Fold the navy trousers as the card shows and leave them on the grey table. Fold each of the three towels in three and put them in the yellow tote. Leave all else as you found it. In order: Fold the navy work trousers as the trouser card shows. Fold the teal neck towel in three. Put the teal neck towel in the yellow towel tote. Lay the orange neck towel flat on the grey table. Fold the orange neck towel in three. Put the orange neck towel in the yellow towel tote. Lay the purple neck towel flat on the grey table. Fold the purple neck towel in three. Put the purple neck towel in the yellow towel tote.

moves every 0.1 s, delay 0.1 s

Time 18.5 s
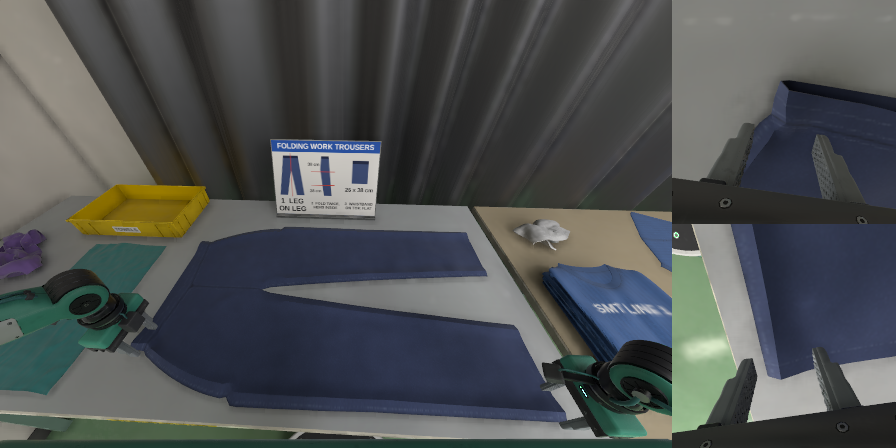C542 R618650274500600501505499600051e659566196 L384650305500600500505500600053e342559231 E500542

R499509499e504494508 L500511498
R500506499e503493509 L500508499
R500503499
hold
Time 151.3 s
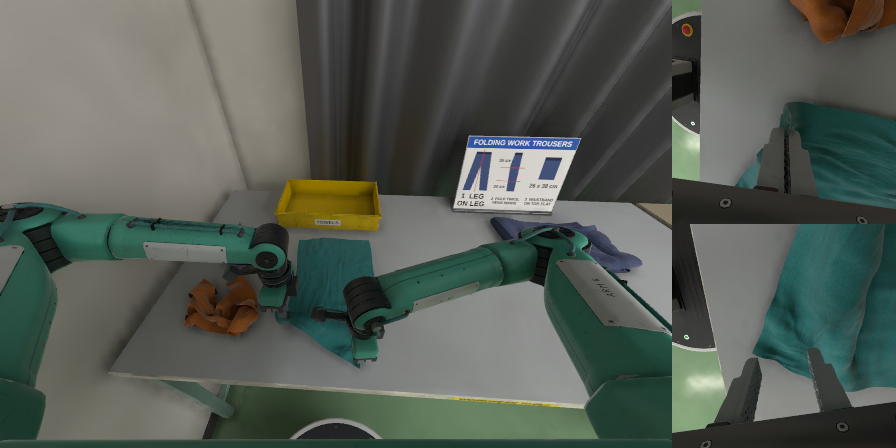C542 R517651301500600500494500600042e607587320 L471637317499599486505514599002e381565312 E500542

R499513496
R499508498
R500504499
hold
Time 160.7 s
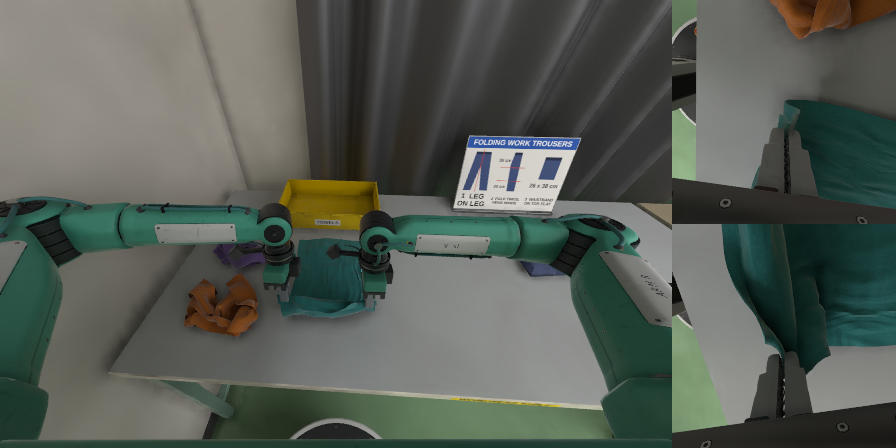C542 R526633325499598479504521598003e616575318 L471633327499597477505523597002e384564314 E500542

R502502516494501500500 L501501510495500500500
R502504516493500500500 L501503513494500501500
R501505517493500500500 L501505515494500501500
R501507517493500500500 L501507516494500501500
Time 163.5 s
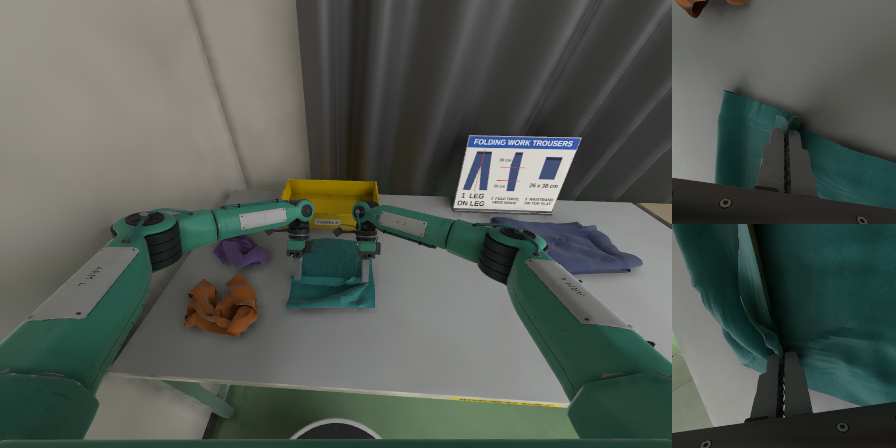C542 R528654353498578438504562578003e593589324 L473654354497579439504561579002e412580326 E500542

R500500499500500500512 L500497499500500500513
R500497499500500500527 L500494499500500500528
R500495501 L500492501
R501497506 L500493505
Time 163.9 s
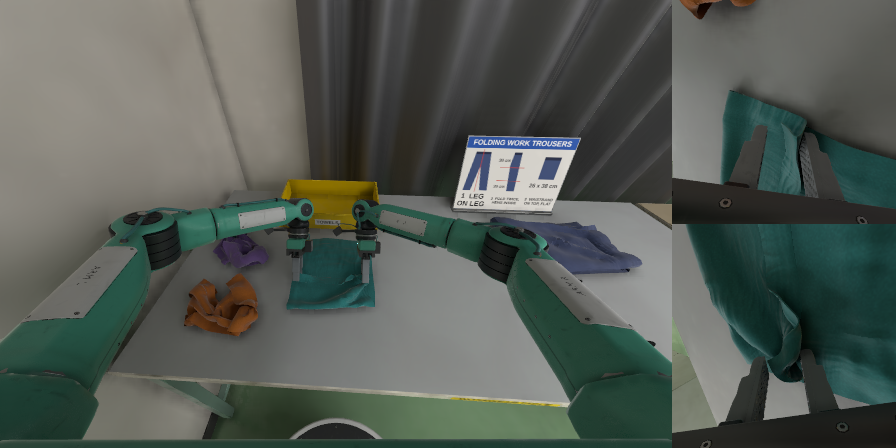C542 R527653354498578437504563578029e593589325 L473652355497579439504561579030e412580326 E500542

R501497509 L501495508
R501497510 L501497510
R501496512 L501497512
R501495514501500500500 L501495514
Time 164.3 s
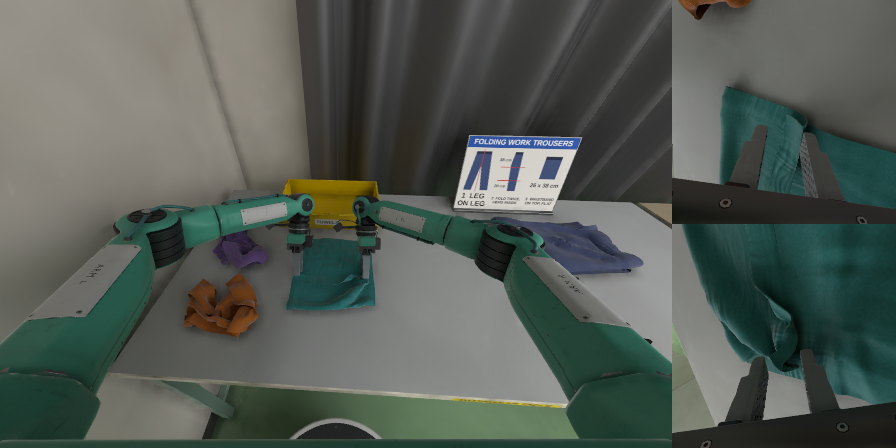C542 R528652358498578438504562578030e591588325 L473651359497579438504562579030e415579326 E500542

R500494513503500500500 L501494512502500500500
R500492510505500500500 L500492510505500500500
R500488512508501500500 L500488511509500499500
R501485516512501500500 L500484515511500499500e497484502
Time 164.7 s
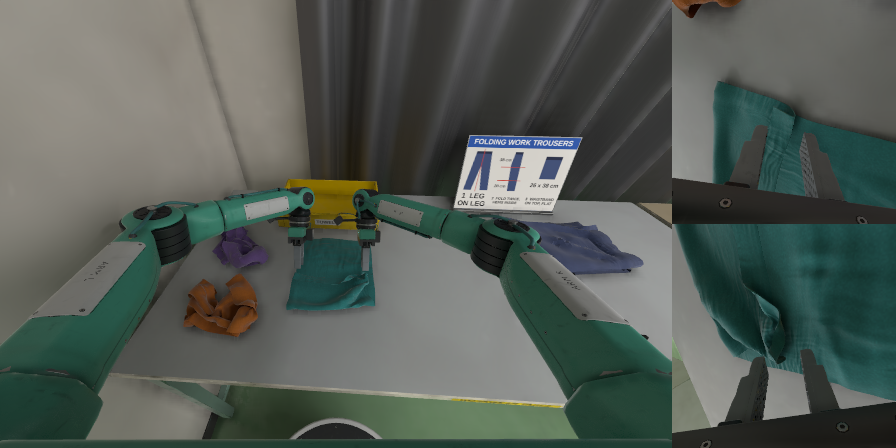C542 R528648365497584445505555584030e590584326 L473647365498584446505554584030e416577327 E500542

R501485518513500500500 L501486517513500499500
R501487518513500500503 L501488518514500499503
R501491518513500499500 L501491518513500499500
R501493518514500499504 L500493518513500499503
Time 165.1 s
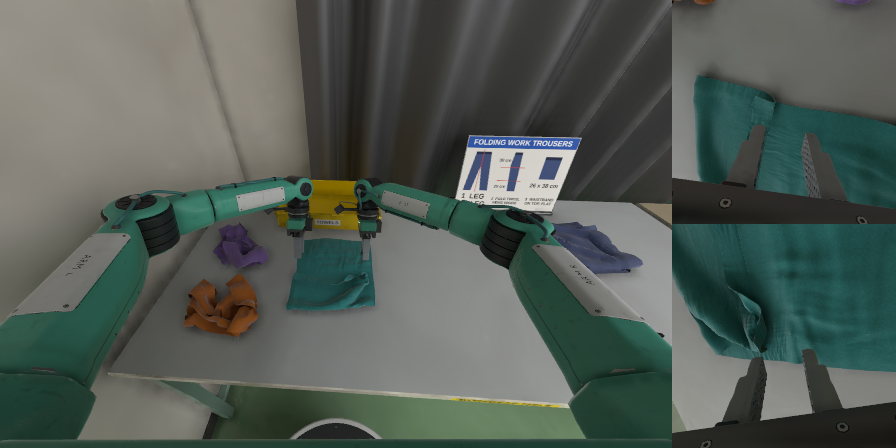C542 R528644372498592461505539592033e593579327 L473643373498592461505539592033e413570327 E500542

R501495517514500499500e504488501 L500495517513500499500
R502495517514500500503 L500495517514500499503
R502495517514500500500 L501495517514500500500
R502496517513500499503 L501496516513500500503e497493499
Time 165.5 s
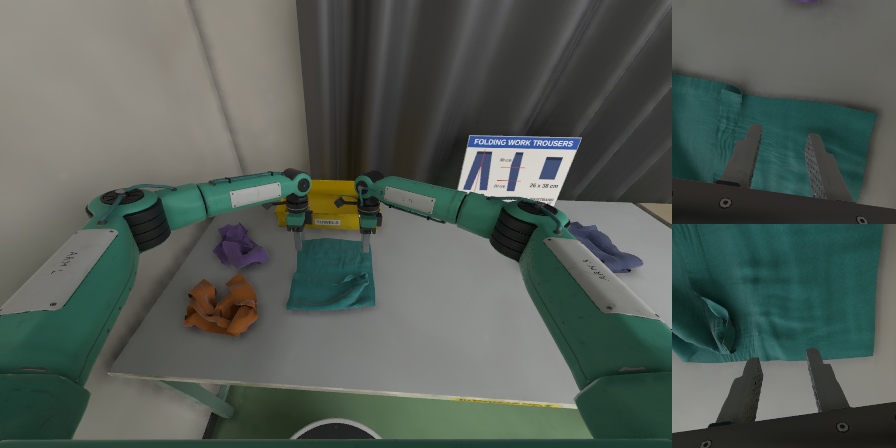C542 R529642380499598480505520598040e596574327 L474641381499598480506520598040e410567327 E500542

R502497516513500499500 L501497516513500499500e498493500
R502498514512500500500 L500497515512500499500
R502497510510500500500 L500498511510500499500
R501498506506500500500 L500499506507500499500
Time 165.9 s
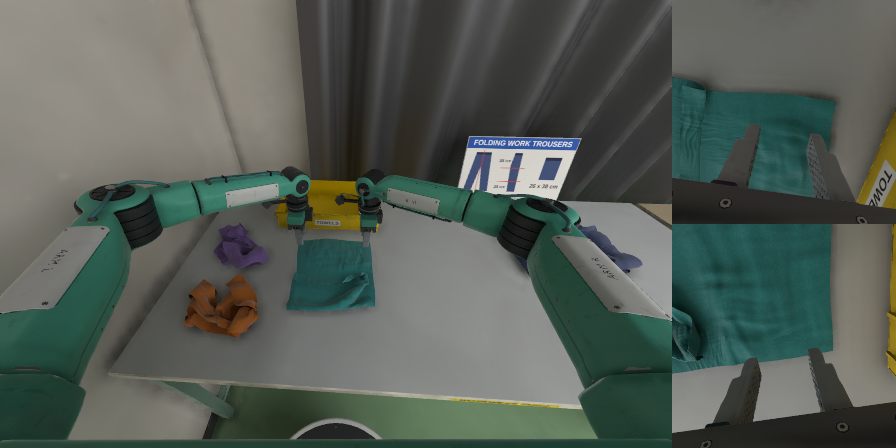C542 R530641387499600497505503600043e599572326 L474641387500600497506503600043e408565326 E500542

R500499503503500500500 L500499502
hold
hold
hold
L500499499
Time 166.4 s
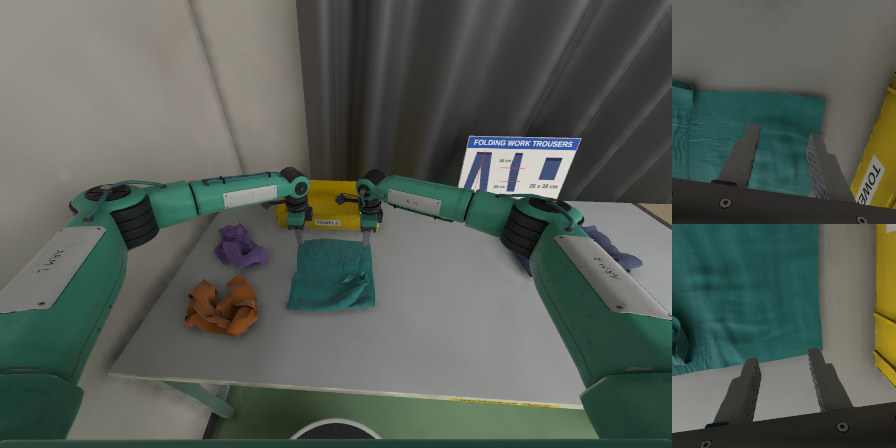C542 R530641388500600500505500600043e599572326 L474641388501600500506500600043e407565326 E500542

R500499498
R500499495
R500499490
R499499483
R498499477500500499497
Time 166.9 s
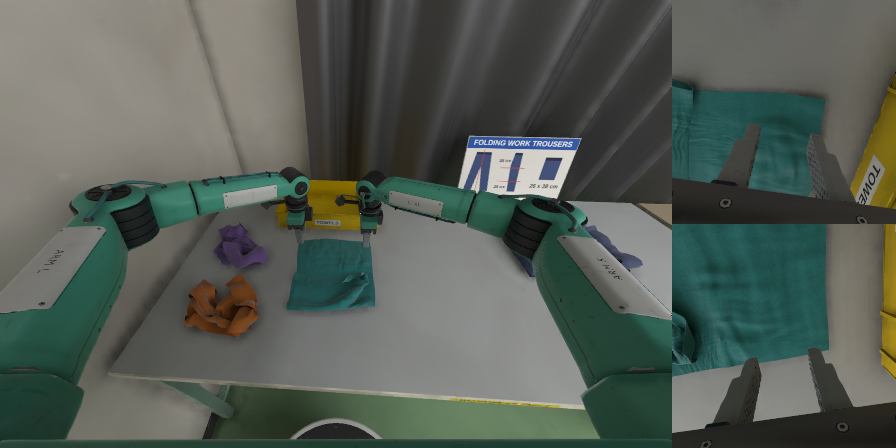C542 R530641384500600500505500600043e601572325 L474641388501600500506500600043e407565326 E500542

R498500474
R498501473
R498502473
R498502474500500500497
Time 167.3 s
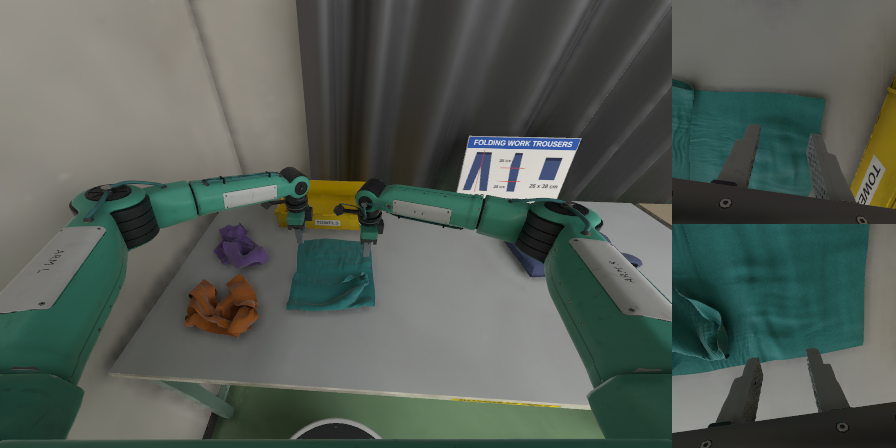C542 R528642371500600500505500600037e606572323 L474641388501600500506500600043e407565326 E500542

R498502477
R498503478
R499506479
R499508481
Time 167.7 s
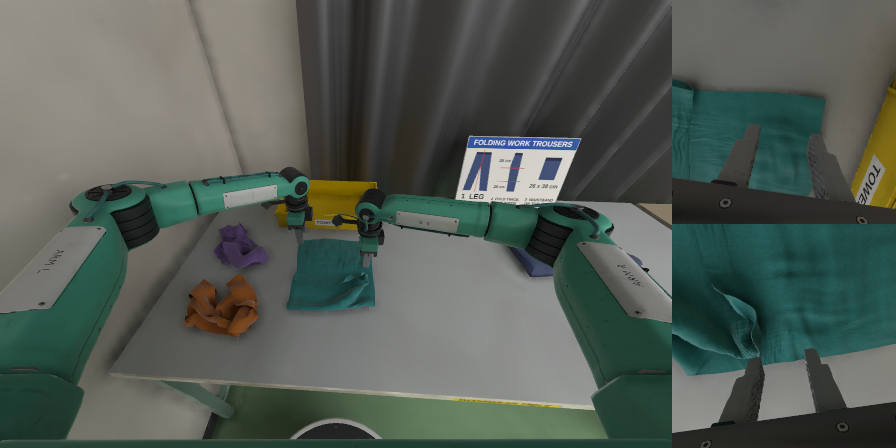C542 R528644363501600500505499600037e609574322 L474641388501600500506500600043e407565326 E500542

R499514484
R499520487
R500521492
R500518497
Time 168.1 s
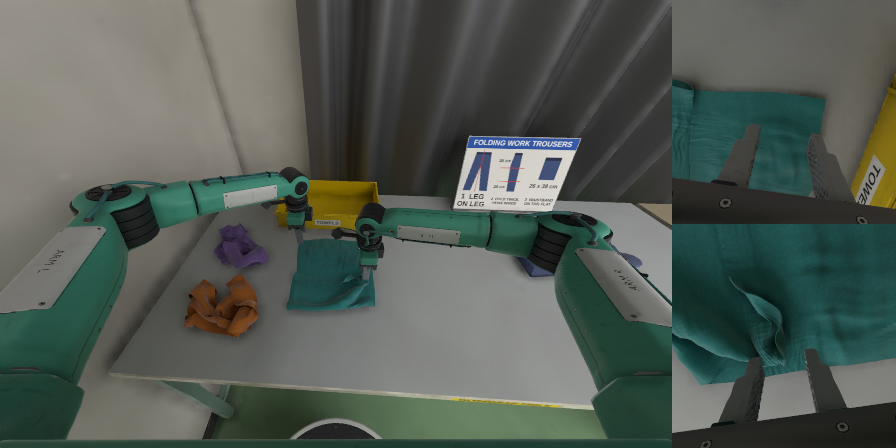C542 R528652358501600500505500600037e610578321 L474641388501600500506500600043e407565326 E500542

R500513499
R500508499
R500504499
hold
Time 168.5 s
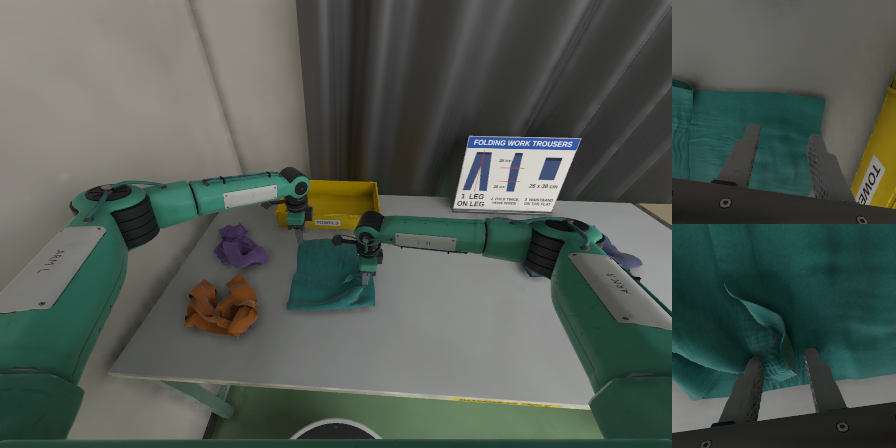C542 R528656358501600500505500600037e609580321 L474641388501600500506500600043e407565326 E500542

R500499499500500500497
hold
hold
hold
R500499499500500500493
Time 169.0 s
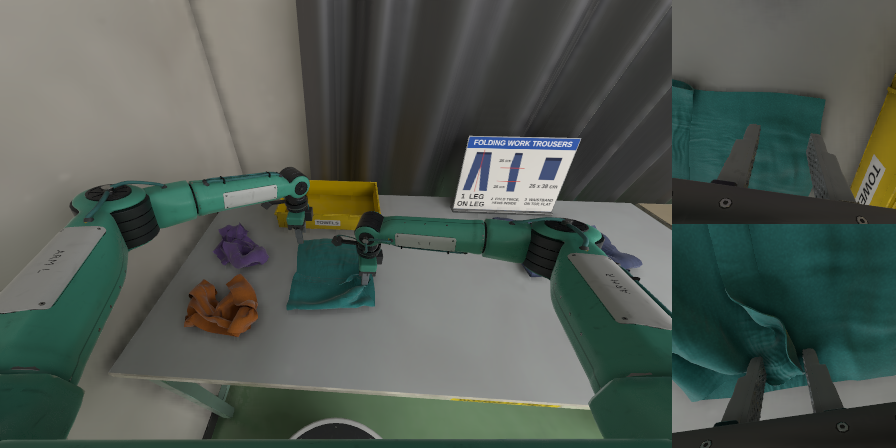C542 R528656358501600500505500600034e609580321 L474641388501600500506500600043e407565326 E500542

hold
hold
hold
R500499499501500500490
hold
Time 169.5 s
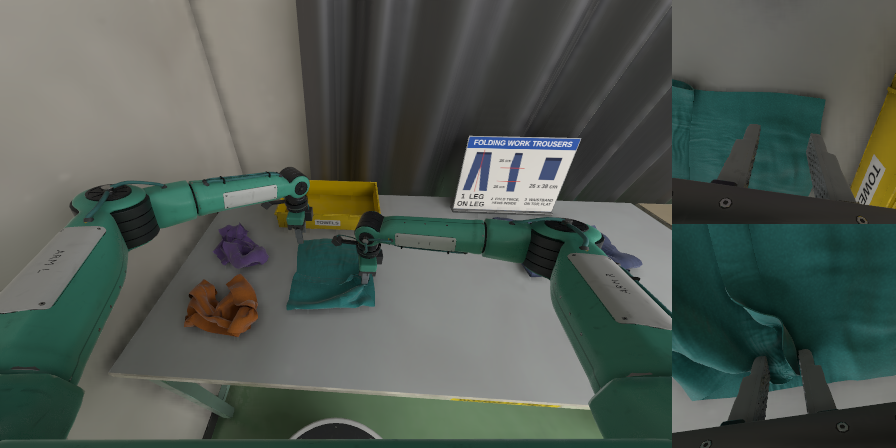C542 R528656358501600500505500600017e609580320 L474641388501600500506500600043e407565326 E500542

hold
hold
R500499499500500500492
hold
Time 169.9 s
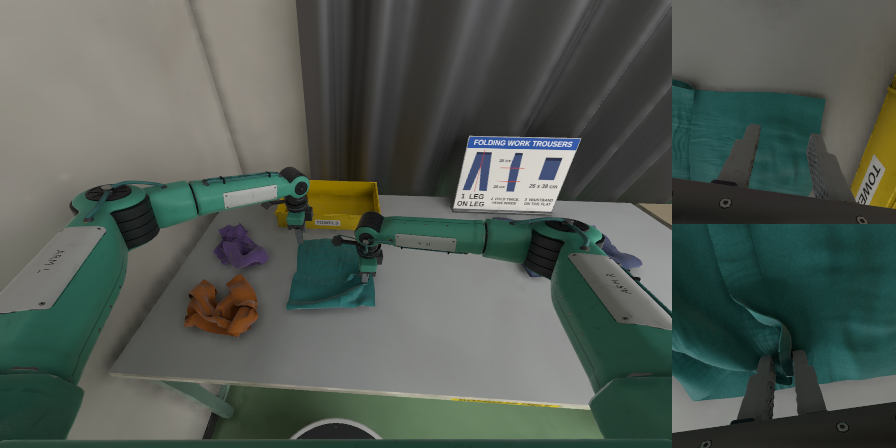C542 R528656358501600500505500600009e609580320 L474641388501600500506500600043e407565326 E500542

hold
hold
R500500499500500500495
hold
hold
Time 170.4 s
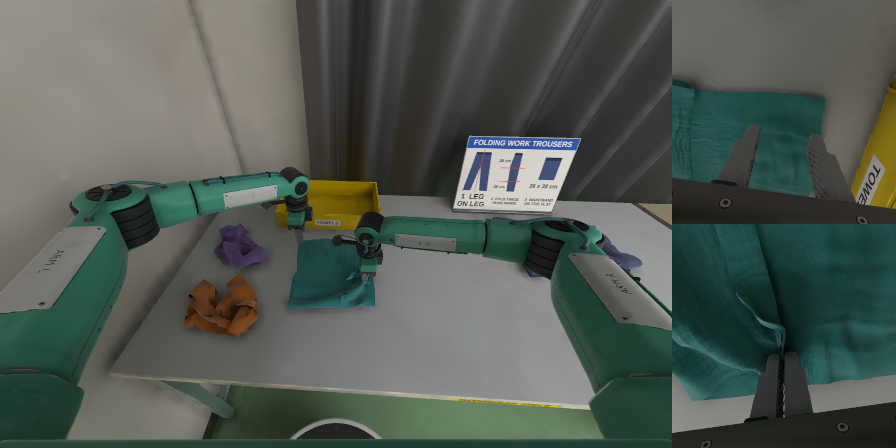C542 R528656358501600500506500600003e609580321 L474641388501600500506500600043e407565326 E500542

hold
hold
R500499500500500500490
hold
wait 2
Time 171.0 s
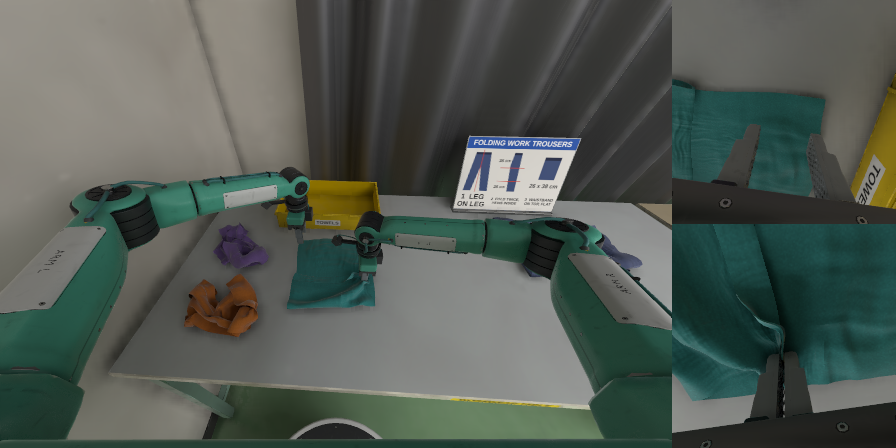C542 R528656358501600500506500600003e609580321 L474641388501600500506500600043e407565326 E500542

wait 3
L500499495
L500499490
L500499483
L500500477
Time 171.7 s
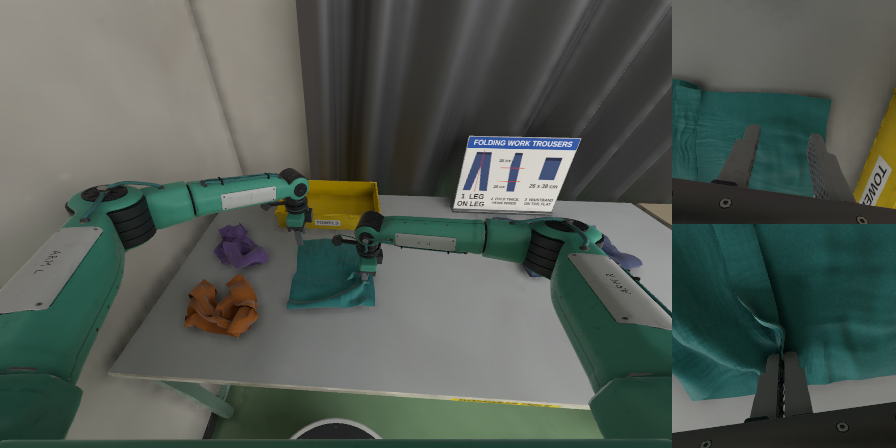C542 R528656358500600500506500600003e609580320 L474641384501600500506500600043e405565325 E500542

L500501473
L501502471500500501500e490497496
L501502472
L501502474500500500497
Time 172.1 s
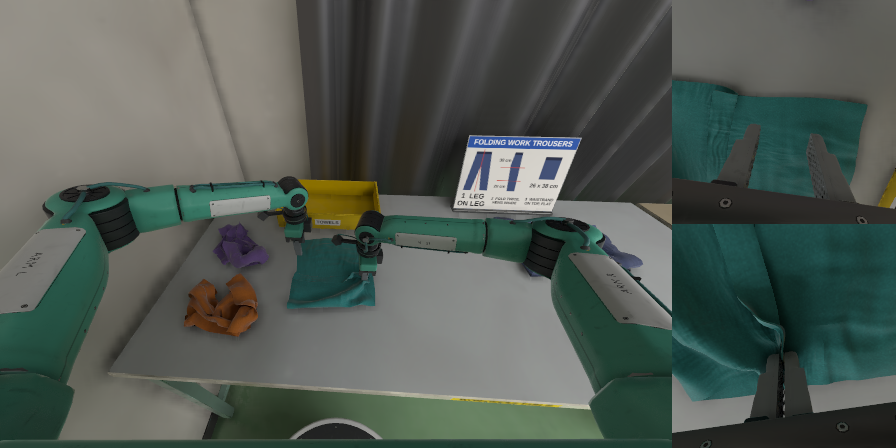C542 R528655359501600500506500600003e609579321 L474640373500600500506500600043e399563323 E500542

L500503476
R500500498 L500506478
L501507480
L501510481
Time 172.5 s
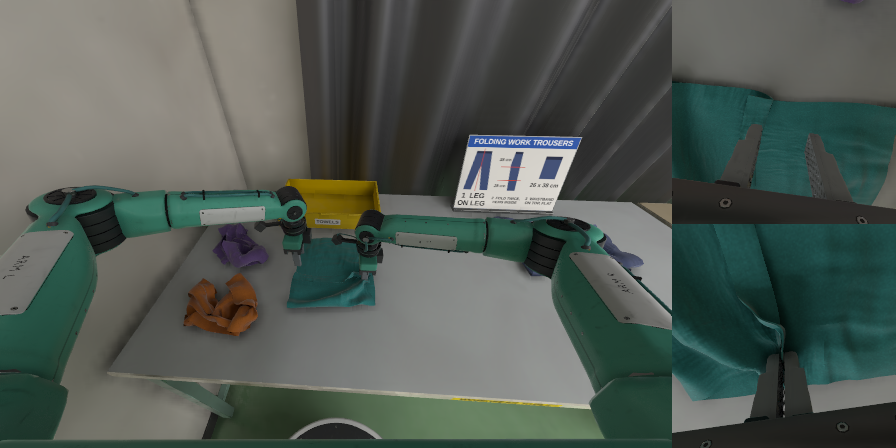C542 R528655358501600500506500600003e610579321 L474643364500600501506499600040e395564321 E500542

L501516484
L501521487
L501522493
L501519497e506508502
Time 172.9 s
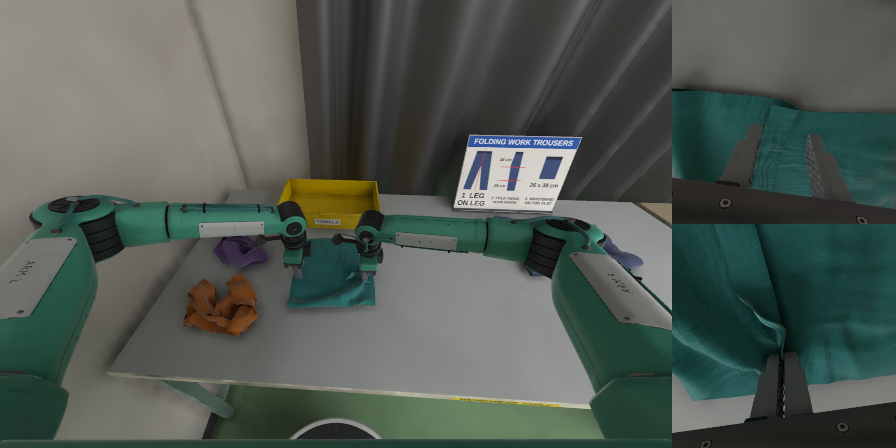C542 R528655358501600500506500600003e610579321 L475653359500600500506500600040e395569320 E500542

L500514499
L500508500
hold
hold
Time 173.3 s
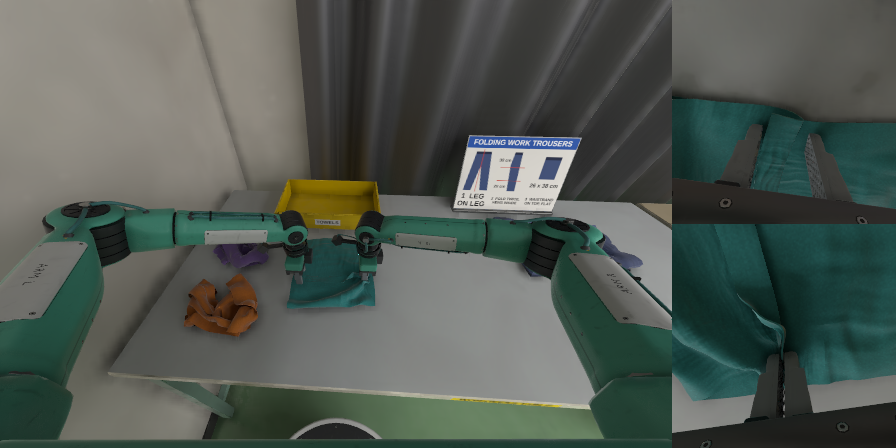C542 R528656358501600500506500600003e609580321 L475657359500600500506500600040e396571320 E500542

hold
hold
L500499499500500500494
hold
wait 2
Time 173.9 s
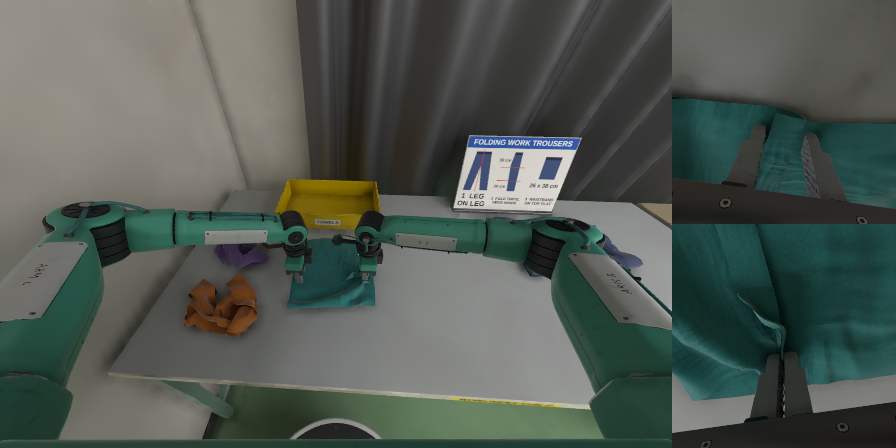C542 R528656358501600500506500600003e609580321 L475657359500600500506500600034e396571320 E500542

L500500499500500501493
hold
L500499499500500500500
L500499499500500500494
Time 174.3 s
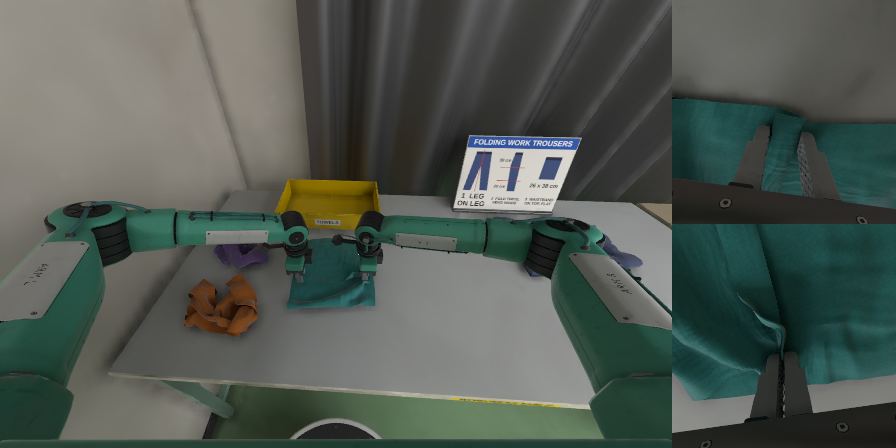C542 R528656358501600500506500600003e609580321 L475657359499600500506500600027e396571320 E500542

hold
L500499499
L500499499500500500497
L500499499500500500490
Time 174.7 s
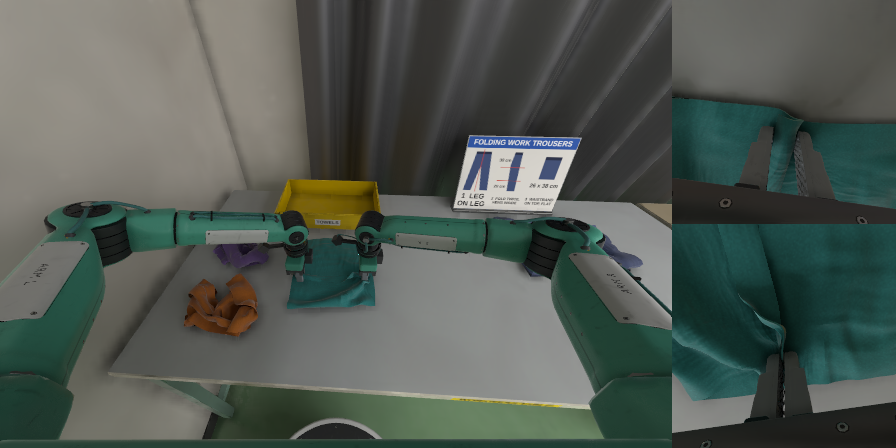C542 R528656358501600500506500600003e609580321 L475657359499600500506500600018e396571321 E500542

hold
L500500499500500500509
hold
L500500499500500500493
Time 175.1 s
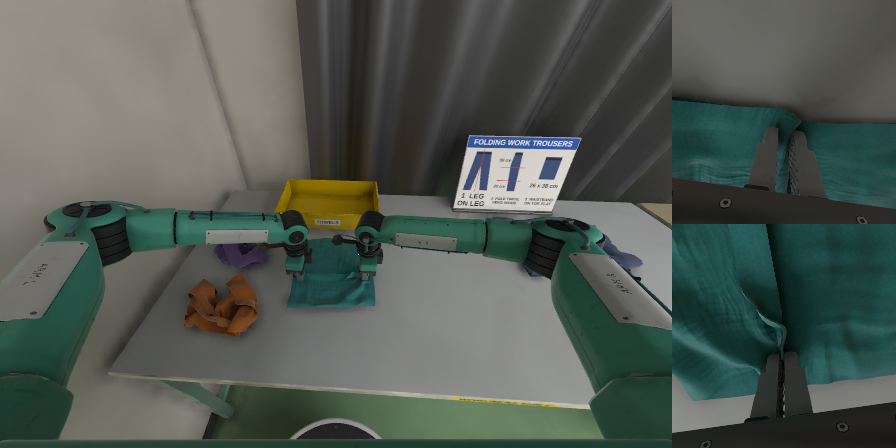C542 R528656358500600500506500600003e609580321 L475657359499600500506500600020e396571321 E500542

hold
L500499499500500500496
hold
L500499499501500500497
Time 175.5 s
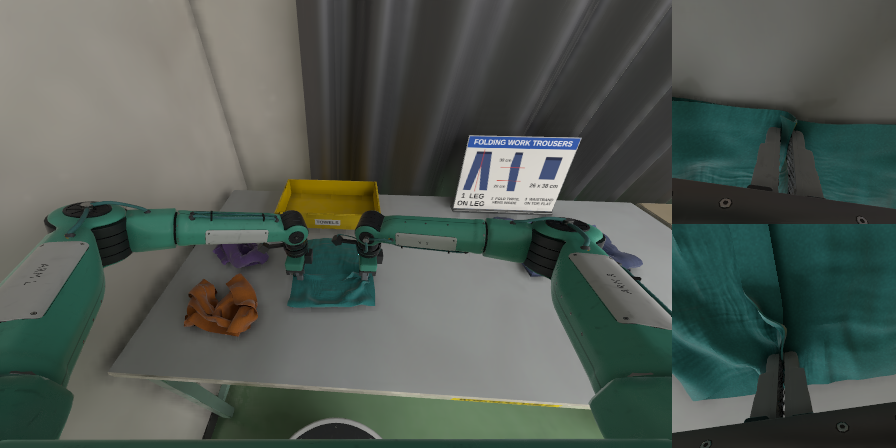C542 R528656358501600500506500600003e609580321 L475657359499600500506500600008e396571321 E500542

hold
L500499499500500500503
L500499499500500500495
hold
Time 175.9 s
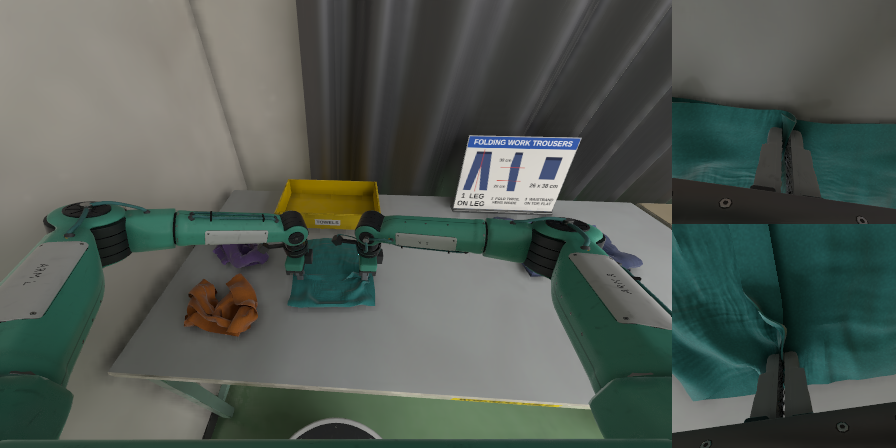C542 R528656358501600500506500600003e609580321 L475657359499600500506500600007e396571320 E500542

hold
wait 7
R500497499 L500498499
R500495498 L500495498
R500492497 L500492497
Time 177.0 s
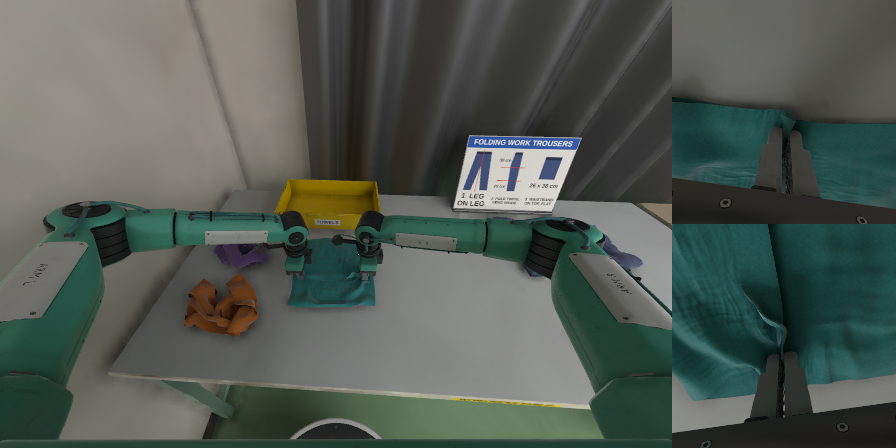C542 R528655358501600500506500600003e610579321 L475656358499600500506500600005e396570320 E500542

R501489496 L500490496
R501485495 L499486494499499499500
R501482494 L499483493
R500480492 L499482492
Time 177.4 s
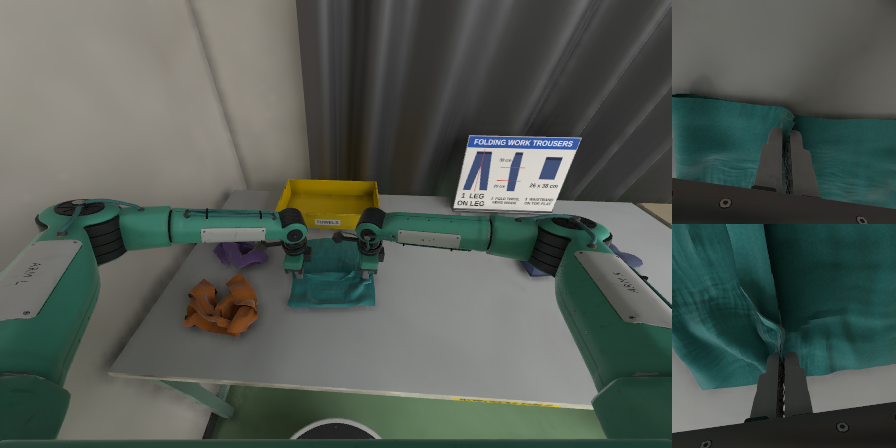C542 R528650357500600500505500600003e611577320 L474651357500600500505500600005e393568319 E500542

R501479491 L499481490
R501479490 L499481488
R500479489 L499481487
R500479488 L499481486e496490498
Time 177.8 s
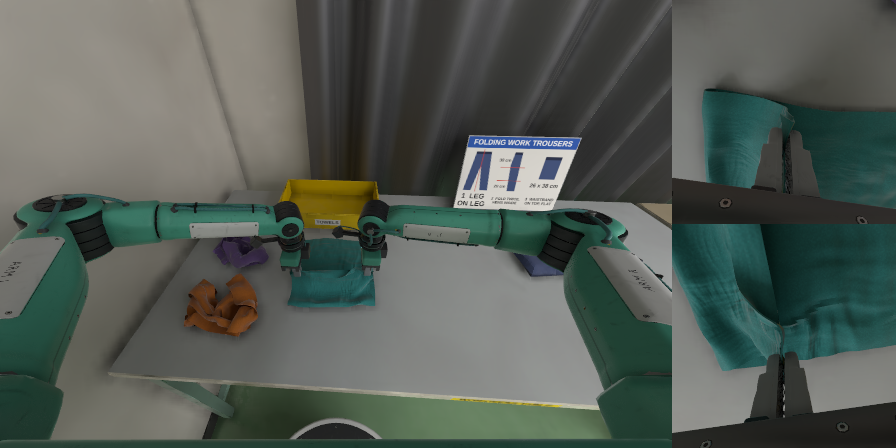C542 R528642353500600500506500600003e614573320 L474644353500600500505500600005e390564318 E500542

R500479487 L499481486e496488498
R500479486 L499481484
R501481485 L499483483
R500482484 L498484483
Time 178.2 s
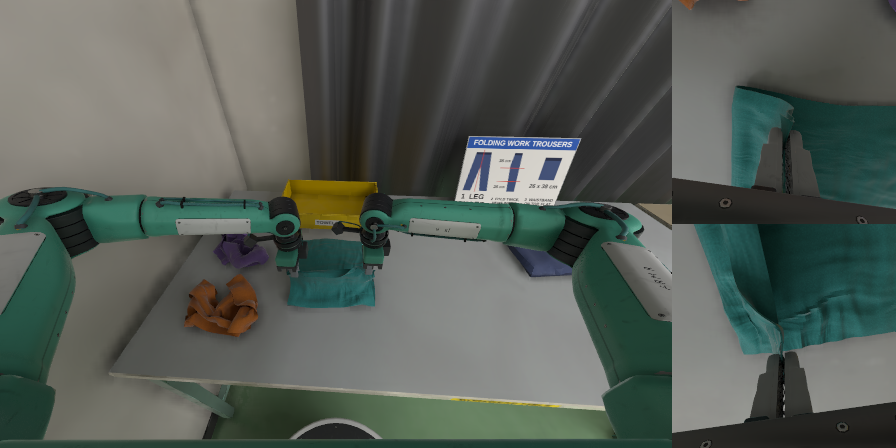C542 R528633348500600500505500600003e616569319 L474636346500600500505500600005e388560317 E500542

R500483484 L498486483
R500484483 L498488482
R500486482 L499489481
R500488481e504491499 L499490481
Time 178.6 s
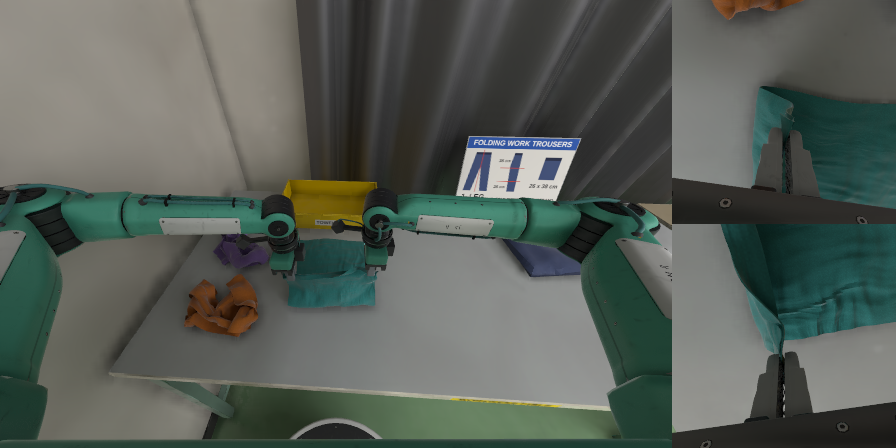C542 R528626340500600500506500600003e617566319 L473630338500600500505500600005e385558315 E500542

R500489481e504492499 L499491481
R499492480 L498494481
R499497480 L498498482e498497498
R500503481 L498502484
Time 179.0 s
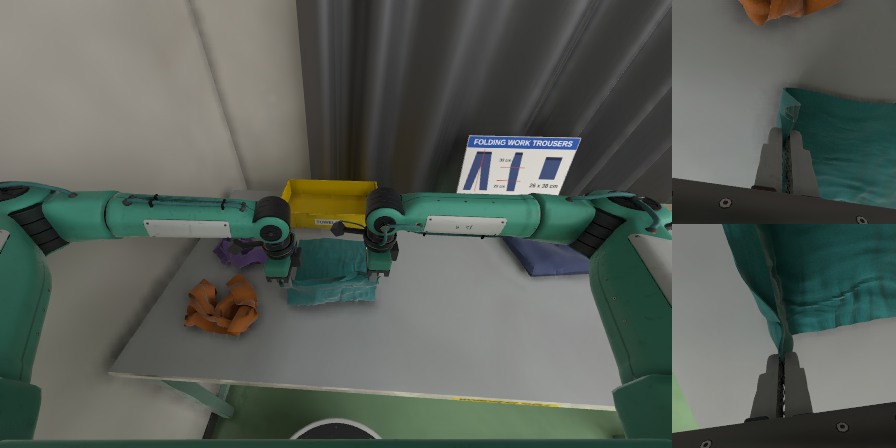C542 R527622332500600500506500600003e618563318 L473627331501600500505500600005e383556313 E500542

R500508482 L499504486
R500510485 L499506489
R500510488 L499506492
R500508491 L499505494
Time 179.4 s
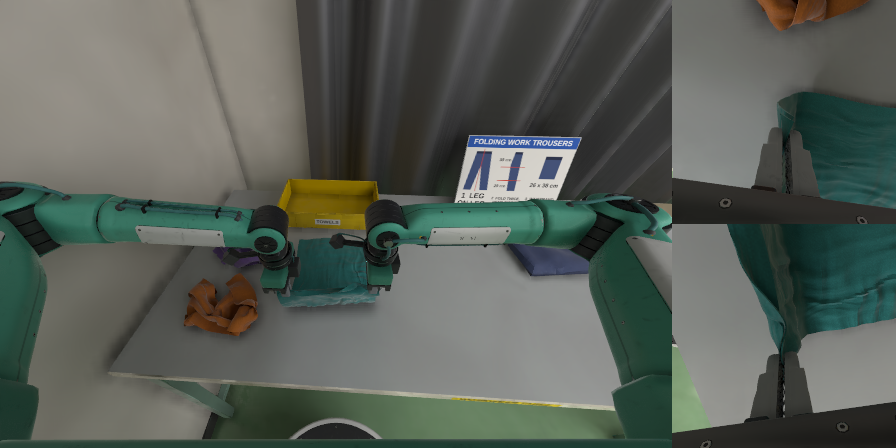C542 R527625326500600500506500600003e619566318 L472629327500600500505500600005e382557313 E500542

R500506493 L500503495
L500502497
hold
hold
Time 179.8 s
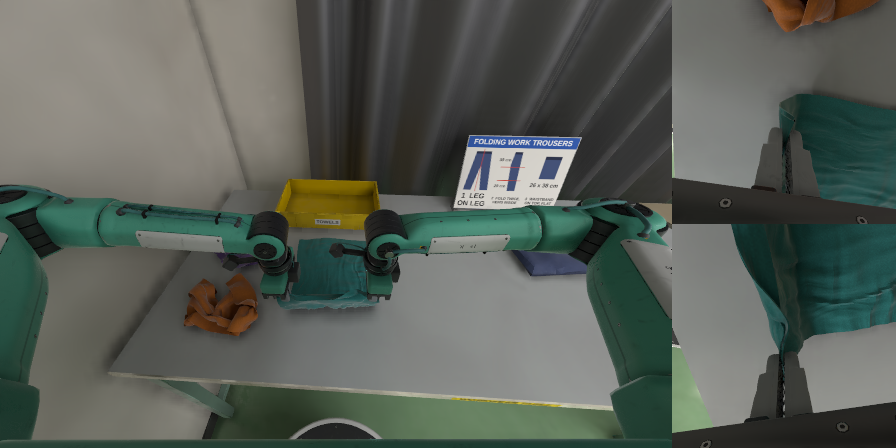C542 R527628324500600500506500600003e619567318 L472631325500600499505501600005e382557313 E500542

hold
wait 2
R501500501 L500500501
R501502504 L500501503
R501504507 L500503507
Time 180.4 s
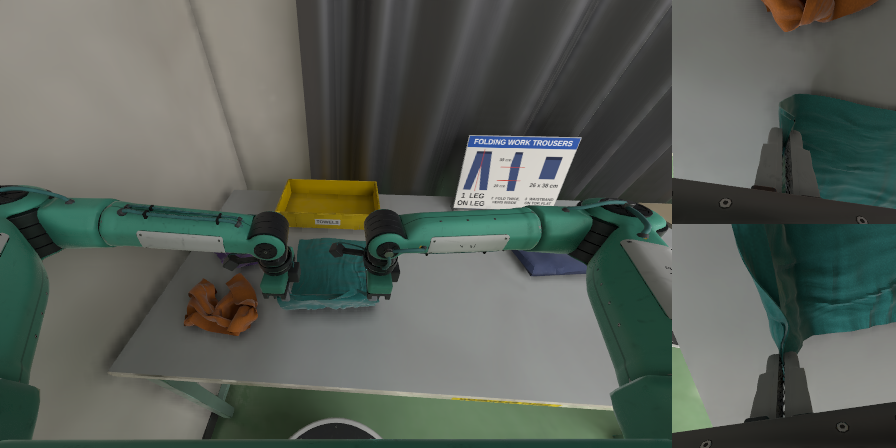C542 R527628325500600500506500600003e619567318 L472631326500600499505501600005e382558313 E500542

R501506510 L500504510
R500508514500500501500 L500506513
R500509516 L500508515
R501510517 L501509516
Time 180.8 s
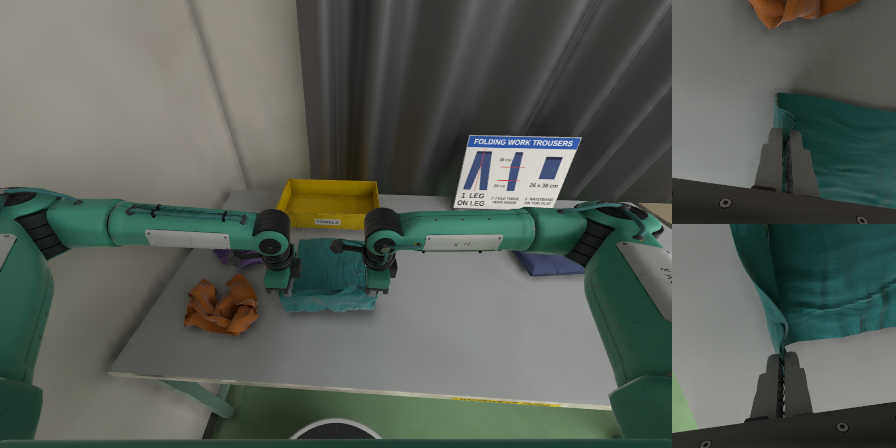C542 R527632331499600499506501600003e618569318 L472634332500600499505501600005e383559314 E500542

R501511516 L501510515
R501512516 L501511514501501501500
R501512515 L501511514e507502505
R501513514 L501511514
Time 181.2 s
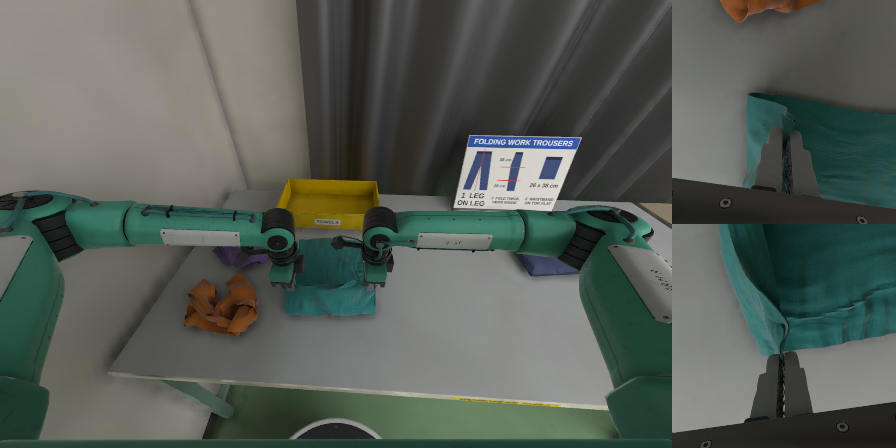C542 R527637338499600499506501600003e617571318 L473639338500600500506500600005e386561316 E500542

R501513514 L501511513
R501514514e495503502 L501512512
R501515513 L501513512
R501516512 L501514512
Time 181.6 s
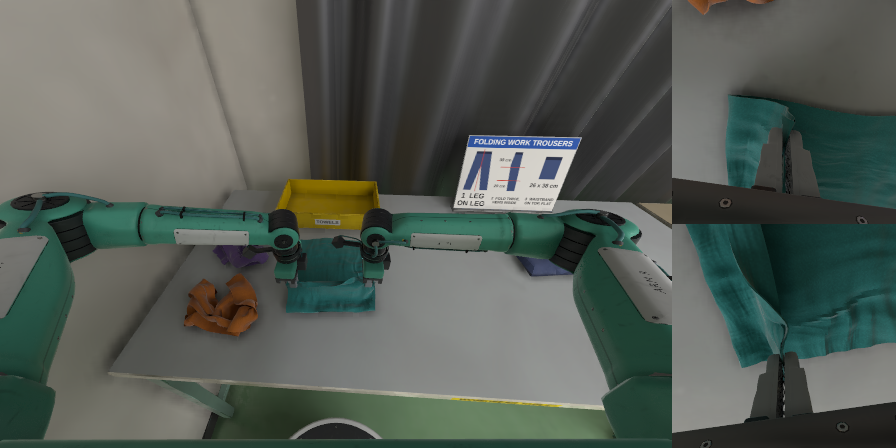C542 R528644344500600500506500600003e616574319 L473645344500600500506500600005e389564317 E500542

R500516511 L501515511
R501515511 L501515510
R501516510 L500514509
R501514508 L500512508
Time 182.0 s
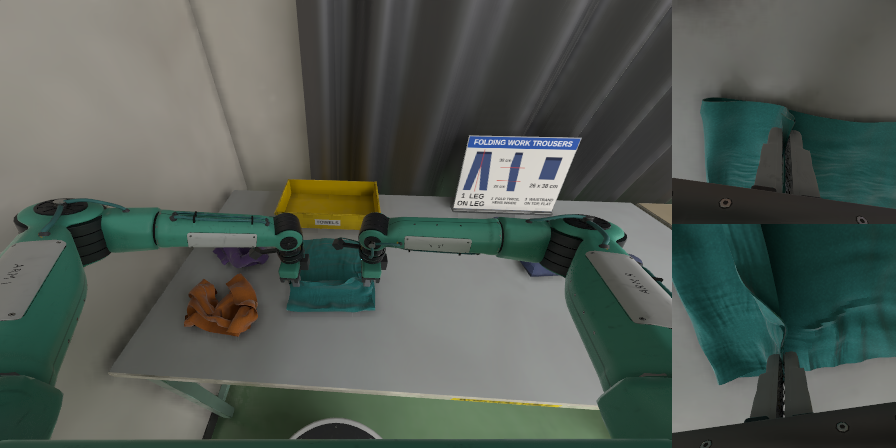C542 R528651350499600500506500600003e614577319 L473652349499600500506500600005e391568318 E500542

R500512507 L501511506
R500508504 L501507504
R500505502 L500504501
L500501500
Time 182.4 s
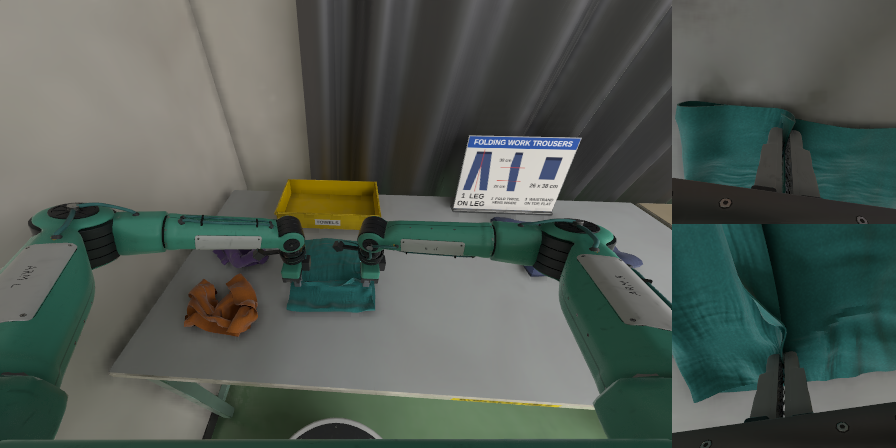C542 R528656352499600500506500600003e612580319 L474656351499600500506500600005e392570319 E500542

hold
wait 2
R500499500500500500513 L500499499500500500511
hold
R500499499
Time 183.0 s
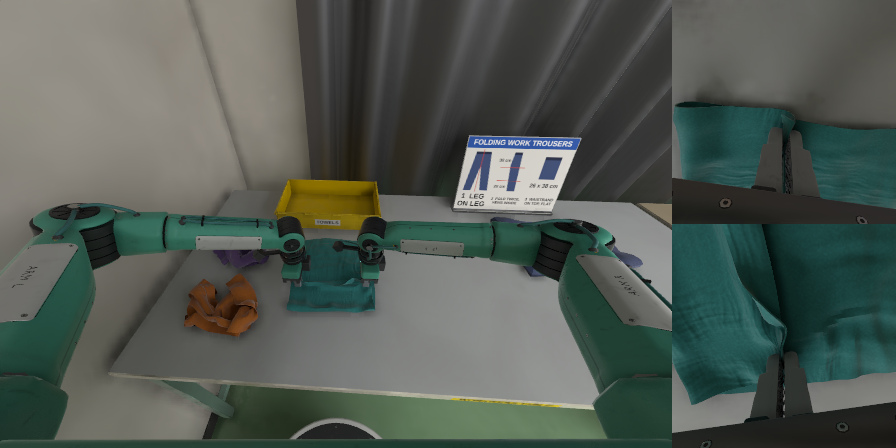C542 R528656352499600500506500600016e612580319 L474656352499600500506500600016e393570319 E500542

hold
hold
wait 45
R500499499500500500510 L500499499500500500511
hold
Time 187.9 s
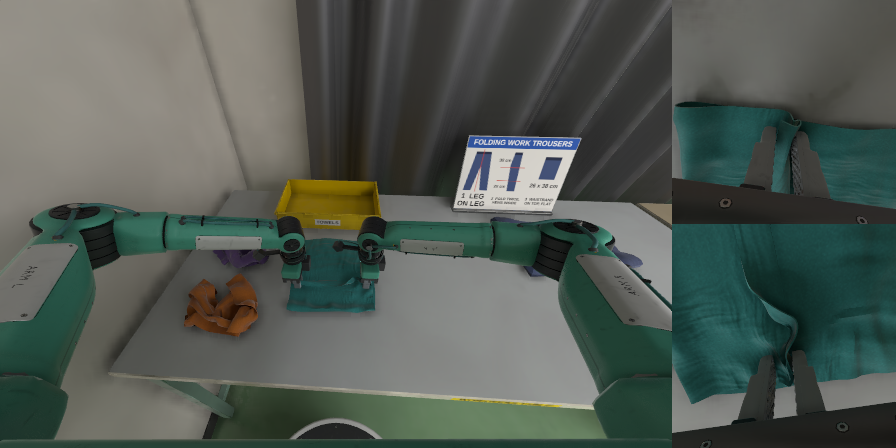C542 R528656352499600500506500600026e612580319 L474656352499600500506500600021e393570319 E500542

hold
hold
R501500500 L500500500
R501500501 L500501501
R501501504 L500502504
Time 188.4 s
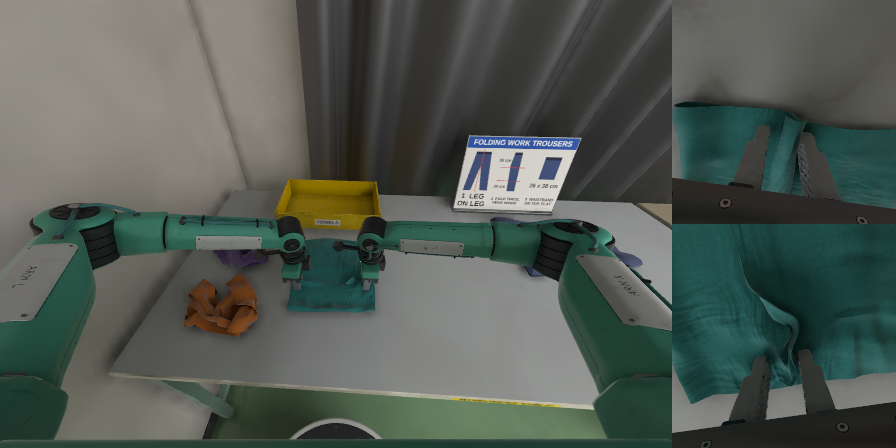C542 R528656353500600500506500600026e612580319 L474656352499600500506500600027e393571319 E500542

R500501509 L501502509
R500500511 L501501511
R501499510 L501500510
R501499509 L501499509
